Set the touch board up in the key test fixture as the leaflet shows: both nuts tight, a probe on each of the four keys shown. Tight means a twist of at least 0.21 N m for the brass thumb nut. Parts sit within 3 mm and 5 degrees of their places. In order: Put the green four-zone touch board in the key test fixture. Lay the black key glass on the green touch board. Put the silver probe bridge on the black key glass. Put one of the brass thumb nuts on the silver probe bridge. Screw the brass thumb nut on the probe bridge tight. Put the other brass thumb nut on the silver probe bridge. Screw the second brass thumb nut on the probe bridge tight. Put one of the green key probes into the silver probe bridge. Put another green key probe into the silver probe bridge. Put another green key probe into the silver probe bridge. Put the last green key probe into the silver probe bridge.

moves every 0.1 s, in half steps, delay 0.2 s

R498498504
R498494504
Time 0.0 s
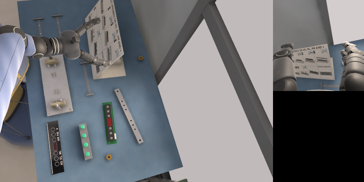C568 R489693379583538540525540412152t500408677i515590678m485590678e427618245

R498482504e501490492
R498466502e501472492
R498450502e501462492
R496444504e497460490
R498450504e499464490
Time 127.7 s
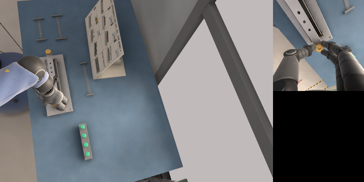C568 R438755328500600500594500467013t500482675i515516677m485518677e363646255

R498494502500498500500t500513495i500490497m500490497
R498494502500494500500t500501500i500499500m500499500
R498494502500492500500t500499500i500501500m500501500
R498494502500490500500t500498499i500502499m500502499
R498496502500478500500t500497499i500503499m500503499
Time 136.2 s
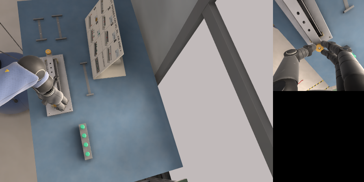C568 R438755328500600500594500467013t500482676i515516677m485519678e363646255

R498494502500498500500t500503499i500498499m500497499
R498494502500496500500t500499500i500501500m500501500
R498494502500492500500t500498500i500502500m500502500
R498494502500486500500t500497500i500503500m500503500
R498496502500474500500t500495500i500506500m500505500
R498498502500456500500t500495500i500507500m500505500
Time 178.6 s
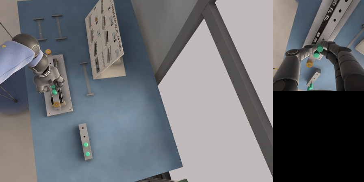C568 R432754349500600500577500563009t500484676i515515677m485516678e373634265

Rt500492500i500509500m500508500
Rt500492500i500509500m500507500
Ri500505501
Rm500502500
hold
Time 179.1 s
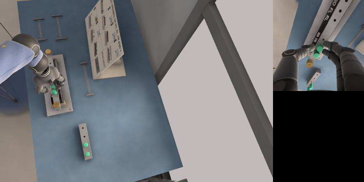C568 R432754349500600500577500563027t500475676i515525678m485525678e373634265

R498492502
R498480502
R498468502
R500458500e486482499
R505458491500500498500
R516464476497500492500
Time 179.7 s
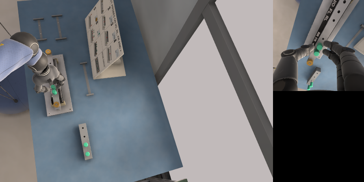C568 R432750349500600500577500563028t500474676i515525678m485525678e371632265

R528476457494500482500
R540486438491500469500
R549494423486500457500e437532454
R556500410479500448500e433542450
R561502406477502450500e441550455
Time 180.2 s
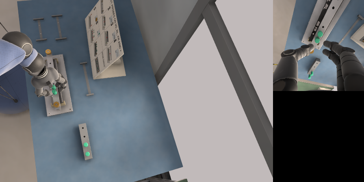C568 R440743337517599496576490564028t500474676i515525678m485525678e360634258

R565506403483502465500e452554462
R571508401489502487500e469540475
R575510398497500508500e491524489
R573510401504500526500e516506504
R567510407512502537500e546494522
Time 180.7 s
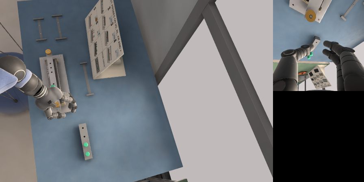C568 R458745311541589483573479565028t500474676i515524678m485525678e351643251

R560510418516502543500e570488536
R555510426518500540500e583488544
R546512437515500535500
R534514455510500521500
R521514470505500510500
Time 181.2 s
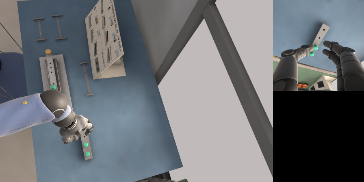C568 R474749287508600497577496564028t500474676i515524678m485525678e368640260

R510510483
R503508494498502500500
R500502500
hold
hold
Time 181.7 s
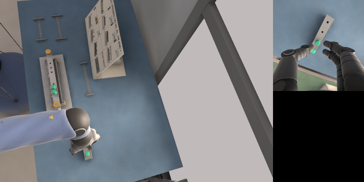C568 R479753281500600500578500563028t500474676i515524678m485525678e374642262

hold
R494506501
R490516499
R488528499
R490536499
